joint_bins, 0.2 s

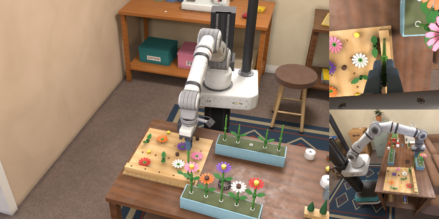R joints 6 46 61 0 73 -87, 734 -71 226, -1 0 -100, 99 -16 -1, 7. Torso joints 521. Base. Camera 1943 80 1279, -80 -16 -58, -18 98 -3

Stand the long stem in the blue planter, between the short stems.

126 119 127 128 138 130 10 128 128 128 128
